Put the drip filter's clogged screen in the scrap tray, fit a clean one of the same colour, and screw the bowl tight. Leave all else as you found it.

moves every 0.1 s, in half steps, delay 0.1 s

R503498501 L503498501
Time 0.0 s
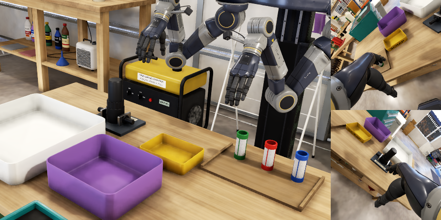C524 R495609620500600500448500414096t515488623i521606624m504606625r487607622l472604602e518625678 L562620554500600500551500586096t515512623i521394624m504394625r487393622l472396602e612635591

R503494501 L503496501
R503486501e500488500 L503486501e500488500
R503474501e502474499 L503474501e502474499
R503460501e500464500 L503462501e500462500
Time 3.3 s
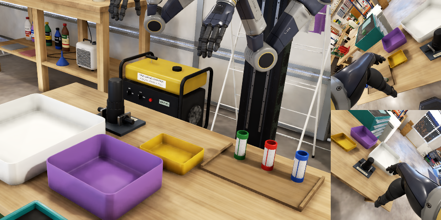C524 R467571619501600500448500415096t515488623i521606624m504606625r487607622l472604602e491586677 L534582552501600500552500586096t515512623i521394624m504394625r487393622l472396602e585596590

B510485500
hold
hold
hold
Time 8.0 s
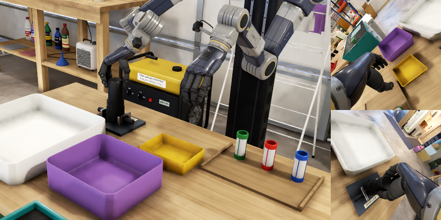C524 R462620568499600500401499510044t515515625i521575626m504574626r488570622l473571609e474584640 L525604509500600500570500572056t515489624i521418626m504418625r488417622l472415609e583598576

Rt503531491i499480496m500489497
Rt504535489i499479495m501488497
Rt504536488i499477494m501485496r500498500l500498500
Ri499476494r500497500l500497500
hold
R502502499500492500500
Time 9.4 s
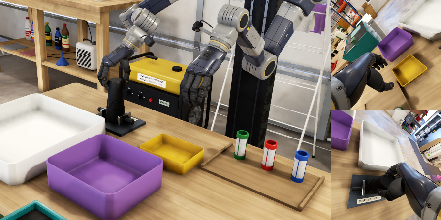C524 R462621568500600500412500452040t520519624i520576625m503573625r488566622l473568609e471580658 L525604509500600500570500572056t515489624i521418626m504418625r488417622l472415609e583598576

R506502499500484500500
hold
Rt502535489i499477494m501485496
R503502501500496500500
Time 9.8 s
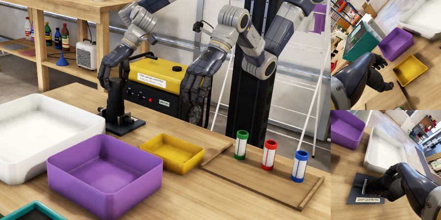C524 R463621568499600500416499446041t512519624i521575625m504575626r488566622l473568609e471580660 L526605509500600500570500572056t515489624i521418626m504418625r488417622l472415609e584598575

R503502501500476500500
R504502503501454497500
R504502503501430497500t505535489e486458549
R504502503502410499500
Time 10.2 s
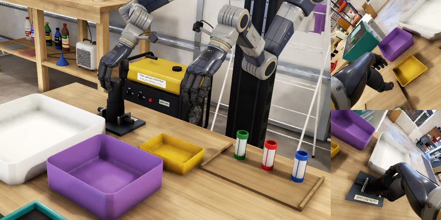C524 R463621568500600500431500427041t512519624i521575625m504575626r488566622l473568609e470578664 L525604509500600500570500572056t515489624i521418626m504418625r488417622l472415609e583598576

R504502505502410499500
R504502503501420497500
R504502503499426498500
R504502503500426500500
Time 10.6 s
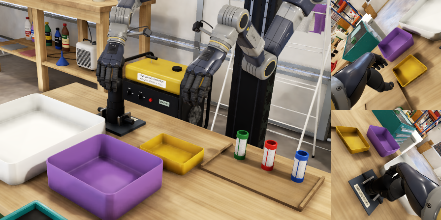C524 R462621568500600500495500400041t514519624i521575625m504574626r488566622l473568609e465563672 L525605509500600500570500572056t515489624i521418626m504418625r488417622l472415609e584598576

R504502503502424499500
R504502503502422499500
R502502504500412500500
R502502504500402500500e483494419
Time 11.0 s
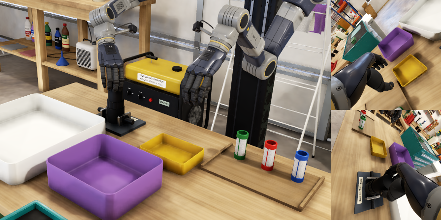C524 R462621568500600500552500415041t514519624i521575625m504574626r488566622l473568609e463564664 L525605509500600500570500572056t515489624i521418626m504418625r488417622l472415609e584598576

R502502504502394499500
R502502504503390501500
R502502504501390502500e496472377
R501502502501390502500
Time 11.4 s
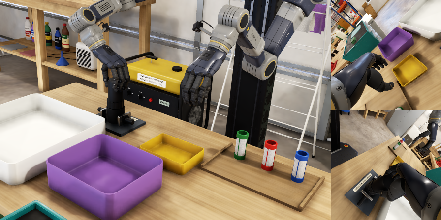C524 R462621568500600499595500469041t514519624i521575625m504574626r488566622l473568609e461561647 L525605509500600500570500572056t515489624i521418626m504418625r488417622l472415609e584598576

R501502502503390501500
R501502502503392501500t504535489m500485495e528472389
R501502502501408502500
R501500502501432502500
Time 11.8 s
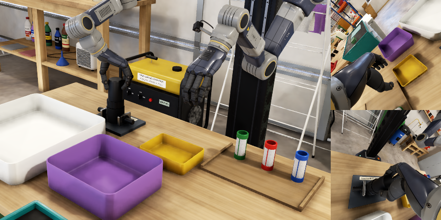C524 R462621568501600500589500546041t515519624i521575625m503574625r488566622l473568609e464555623 L526604509500600500570500572056t515489624i521418626m504418625r488417622l472415609e584598576

R501500502501462502500
R501502502500484500500
R501502502500496500500
hold
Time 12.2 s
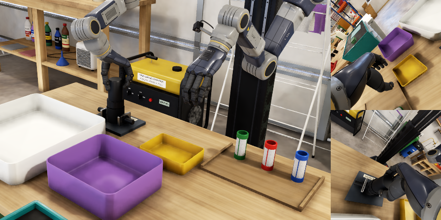C524 R462621568501600500575500566041t515518624i521575625m503574625r488566622l473568609e467553617 L526604509500600500570500572056t515489624i521418626m504418625r488417622l472415609e584598576

R503498501500500500500
hold
R501500502
hold
Rt502534490i500478495m502487496
Rt501517497i500489498m501493498
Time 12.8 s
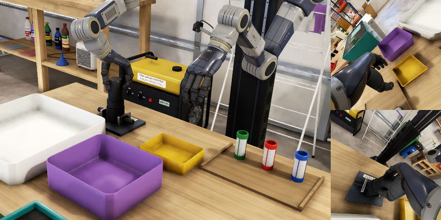C524 R462621568501600500575499566041t515518624i521575625m503574625r488566622l473568609e467553617 L526604509500600500570500572056t515489624i521418626m504418625r488417622l472415609e584598576

R501502502501502502500t500499500i499500500m499500500
R501502502501514502500t500499500i499502500m499501500r500502500l500502500
R501502502500530500500t500498500i500503500m500502500r500504500l500504500
R501502502500556500500t501497500i500503500m500503500r500505500l500505500
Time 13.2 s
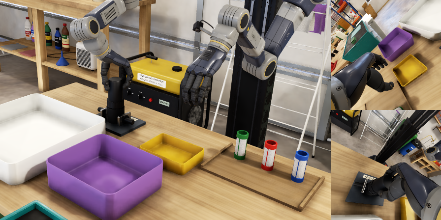C524 R462621568500600500580500560045t515516624i521578626m503576626r488568622l473569609e466553617 L526604509500600500570500572056t515489624i521418626m504418625r488417622l472415609e584598576

R502500504498584501500t501493500i500506500m500507500r500511500l500512500e477518567
R504496503498602501500t500495500m501506500r500511500l500511500
R504496505500608500500t500499500i500502500m501502500e481528604
R504496505500610500500i500498500l500503500
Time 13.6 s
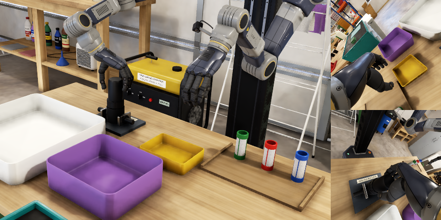C524 R462621568500600500600500499057t515511624i521583626m503583626r488579622l472582609e462558631 L525605509500600500570500572056t515489624i521418626m504418625r488417622l472415609e584599576

R505496502498610501500e502532615
R505498502498608501500e511524610 L504500500
R505498502497608499500
R506498499498602501500t500501500e515504582
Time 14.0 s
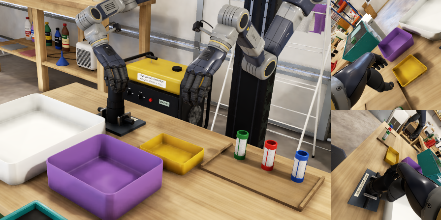C524 R462621569500600501566501425054t515512624i521581626m504581626r488581622l472584609e462563656 L525604509500600500570500572056t515489624i521418626m504418625r488417622l472415609e584598576

R506498499498592501500
R506498499500584500500e519520540
R506498499500582500500e537564522
R505498497498582501500e548586503
